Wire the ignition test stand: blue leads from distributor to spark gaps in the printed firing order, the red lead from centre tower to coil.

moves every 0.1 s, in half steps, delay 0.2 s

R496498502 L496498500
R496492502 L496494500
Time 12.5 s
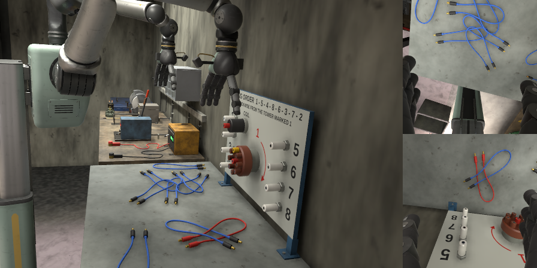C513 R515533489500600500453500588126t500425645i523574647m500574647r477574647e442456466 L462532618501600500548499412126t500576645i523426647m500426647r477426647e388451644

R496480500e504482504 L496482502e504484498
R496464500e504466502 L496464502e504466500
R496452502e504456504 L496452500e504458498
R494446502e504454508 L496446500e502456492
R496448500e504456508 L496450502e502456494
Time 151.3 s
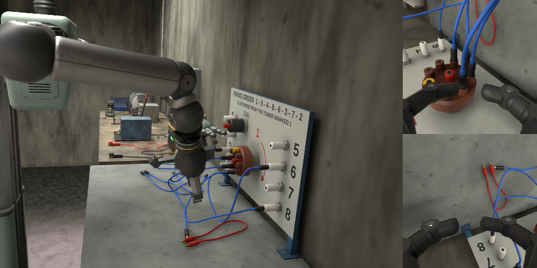C513 R497584452511592538474466590024t500478629i523600631m500520630r477600631e425501391 L513590572547564439481575564024t500522629i523398629m500480630r477400631e414525651

L422494590515502506500
L420494589515502506500
L420494589515502506500
L420492591517502507500
L420492589517502507500e437462524
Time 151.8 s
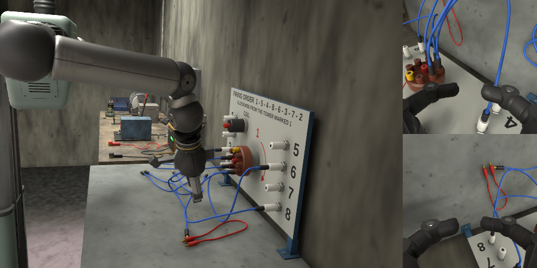C513 R497584452511592538474466590024t500478629i523600631m500520630r477600631e425501391 L491588597543573447479565573024t500522629i523398629m500480630r477399631e393517665

L422494590516502509500
L423494588514502508500
L422494590515502506500
L422494590517502507500
L420492591516502509500
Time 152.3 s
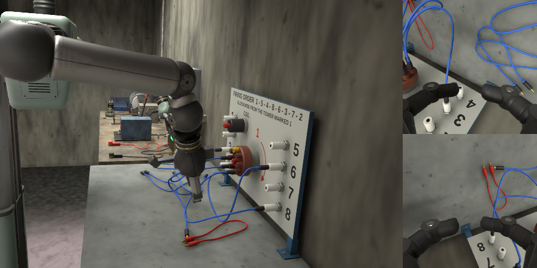C513 R497584452511592538474466590024t500478629i523600631m500520630r477600631e425501391 L469586622537583458476552582024t500522629i523398629m500480630r477399631e372508672

L420492589514502508500
L423494586513502506500
L429496580511500505500
L443496567507500504500
L460496547505502504500
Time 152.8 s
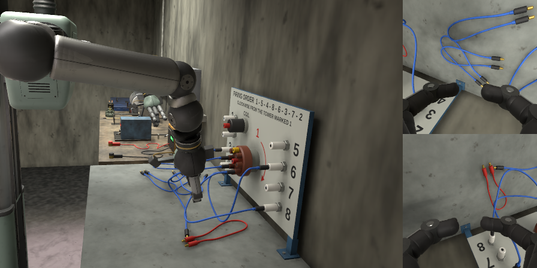C513 R497584452511592538474466590024t500478629i523600631m500520630r477600631e425501391 L449585645532590469475540588024t500522629i523398629m500480630r477399631e353503672

L478498525
hold
hold
hold
B501499500
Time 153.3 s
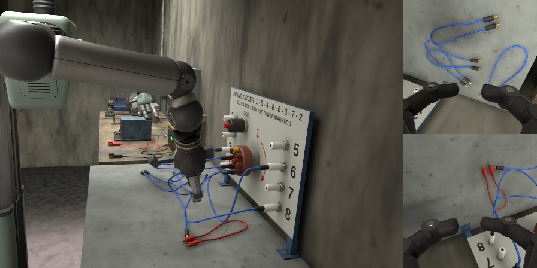C513 R497584452511592538474466590024t500478629i523600631m500520630r477600631e425501391 L438584658529592473474534590024t500522629i523398629m500480630r477399631e345501671

L496498499 B508496499
B520491499
B529487500
B530487500
B521491500
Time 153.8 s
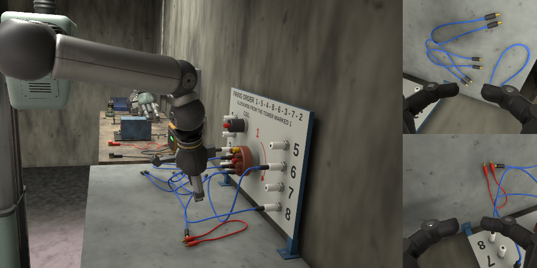C513 R500583451511592538474466590024t500478629i523600631m500520630r477600631e429501390 L441584658529592473475535590024t500522629i523398629m500480630r477399631e350501671

hold
hold
hold
hold
hold
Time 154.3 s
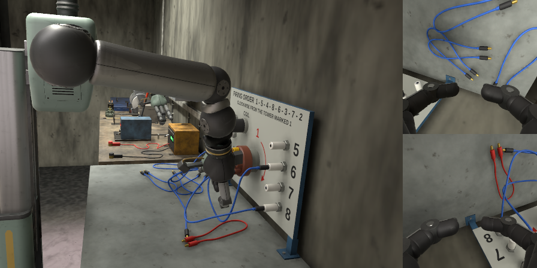C513 R513585449510592538474465590024t500478629i523600631m500520630r477600631e438501388 L454584655528592473474534590024t500522629i523398629m500480630r477399631e359501669

hold
hold
hold
hold
hold
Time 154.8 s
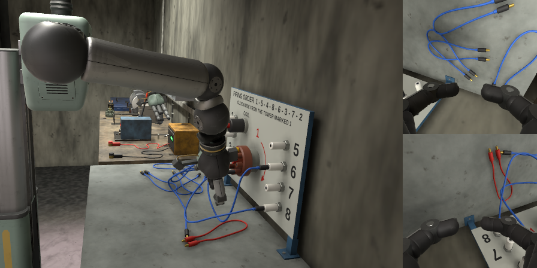C513 R512585450510592538474466590024t500478629i523600631m500520630r477600631e439501389 L453585656528592473474534590024t500522629i523398629m500480630r477399631e360501669

R479510517497494497500 L496498501
R467528534491486495500
R450542550485476494500
R437550561481466493500
R424554568477460493500
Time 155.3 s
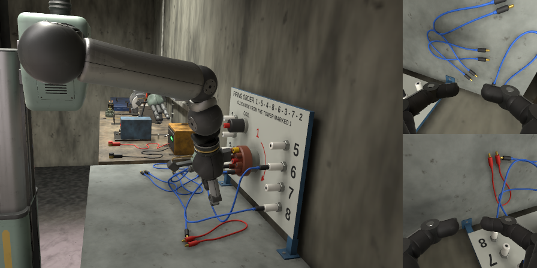C513 R507587453510593536469469590024t500478629i523600631m500520630r477600631e439501389 L452584656529592473474534590024t500522629i523398629m500480630r477399631e359501669

R422554567475456493500
R422556569475452493500 L496498499
R424556570474450497500e604520571
R423558572473446501500
R426556570473446501500
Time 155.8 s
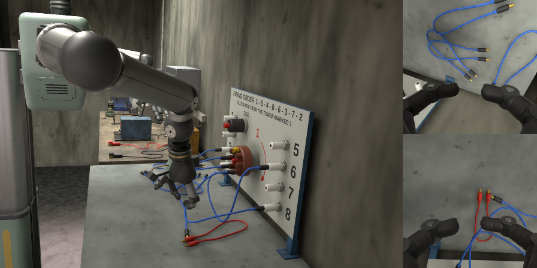C513 R488602471506598518434491575024t500478629i523600631m500520630r477600631e453504396 L452584656529592473474534590024t500522629i523398629m500480630r477399631e359501669

R428558569474448503500
R436558571475446507500
R453558570474444509500e582536677
R478558569476444512500e560520682
R518554561477448514500e533516653
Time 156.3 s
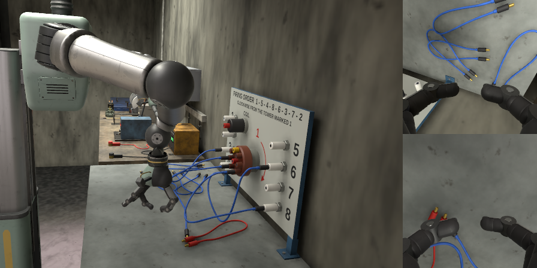C513 R470617489501600496408503538024t500478629i523600631m500520630r477600631e484516430 L452584656529592473474534590024t500522629i523398629m500480630r477399631e359501669

R547550553479454515500
R555536534487470511500
R548522520495486505500
R527510506
R506502500502498501500
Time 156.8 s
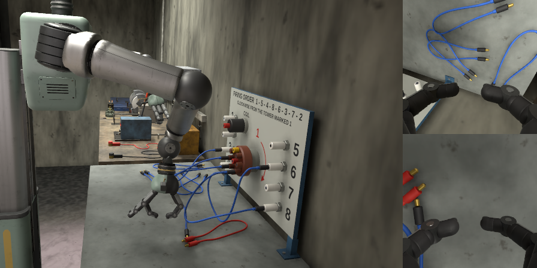C513 R474633506496596473401493489024t500478629i523600631m500520630r477600631e492521468 L452584657529592473474534590024t500522629i523398629m500480630r477399631e359501669

L497498497
hold
hold
hold
R501500496
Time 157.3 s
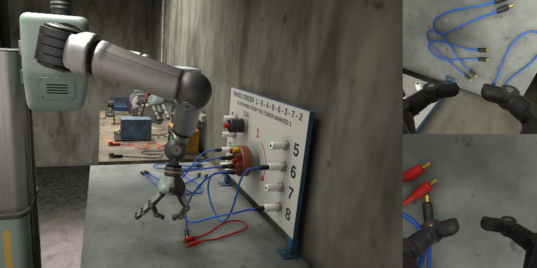C513 R478634507496596473401492487024t500478629i523600631m500520630r477600631e492521469 L452584656529592473474534590024t500522629i523398629m500480630r477399631e359501669

R502500494
hold
hold
hold
R510518495502500499500
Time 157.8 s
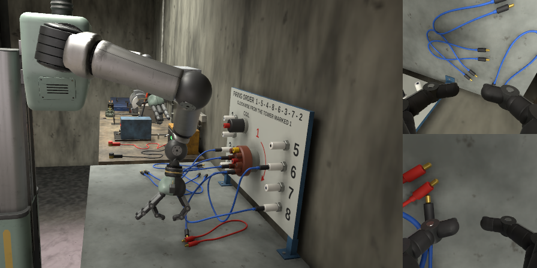C513 R478634507496596473401492487024t500478629i523600631m500520630r477600631e492521469 L452584656529592473474534590024t500522629i523398629m500480630r477399631e359501669

R523534492504498499500
R529532494504498501500
R532522499
R532514503502500499500
R529504506
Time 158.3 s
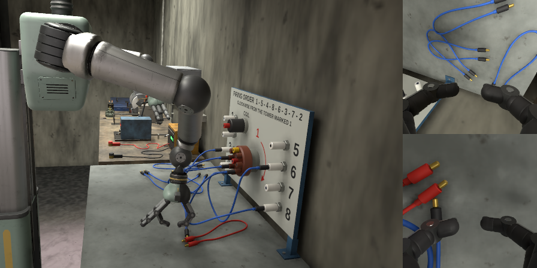C513 R484640506496597475401492486024t500478629i523600631m500520630r477600631e492524468 L452584656529592473474534590024t500522629i523398629m500480630r477399631e359501669

R529500506
R529500506
R526508505
R516516502
R498516499
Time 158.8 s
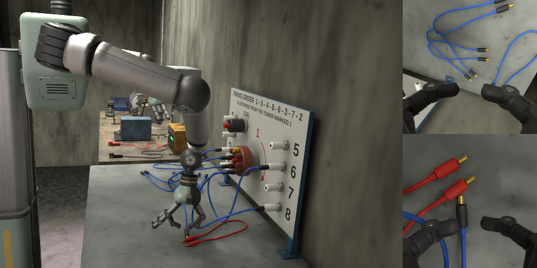C513 R492642508497597475401493486024t500478629i523600631m500520630r477600631e492524470 L452584656529592473474534590024t500522629i523398629m500480630r477399631e359501669

R485510496
R477504493
R474502495
R476506495
R483510495
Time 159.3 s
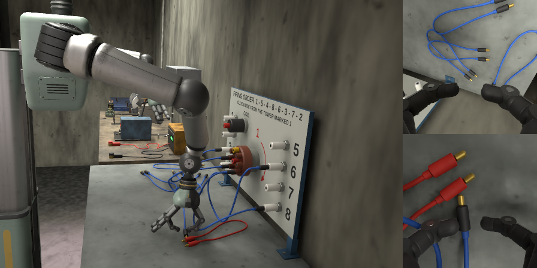C513 R490645508497597475401493486024t500478629i523600631m500520630r477600631e491526471 L452584656529592473474534590024t500522629i523398629m500480630r477399631e359501669

R491508495
hold
hold
hold
Rt500503500i500502498m500497500r500502498
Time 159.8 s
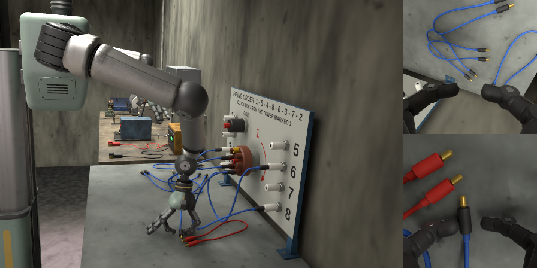C513 R488647508497597475401493486024t500478629i523600631m500520630r477600631e490528470 L452584656529592473474534590024t500522629i523398629m500480630r477399631e359501669

Rt500505500m500495500
hold
Rt500504500m500495500
Rm500495500
Rt500503500m500495500
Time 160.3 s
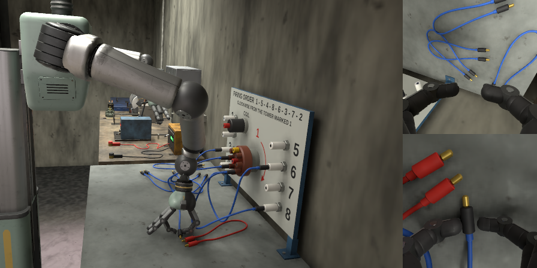C513 R488647508497597475401493486015t500482629i523600632m500515630r477600632e490528470 L452584656529592473474534590024t500522629i523398629m500480630r477399631e359501669

Rt500498500m500498500
Rt500506496i500502498m500490494r500502498
Rt500514492i500499501m500479486r500499501
Rt500519487i500496503m500472478r500496503
Rt500519488i500494505r500494505
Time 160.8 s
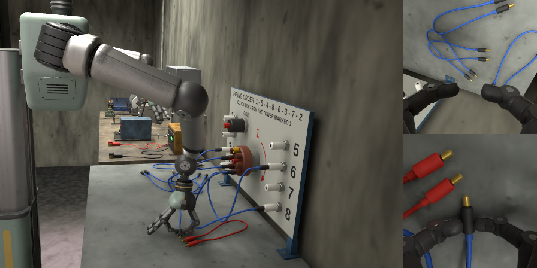C513 R488647508497597475401493486009t500484628i523599632m500511630r477599632e490528470 L452584656529592473474534590024t500522629i523398629m500480630r477399631e359501669

Rt500519487i500494505r500494505
Rt500519488i500493505m500473479r500493505
Rt500516491m500477484r500494504
Rt500512493i500495503m500481488r500495503
R497486497t500514492i500499500m500478486r500497502
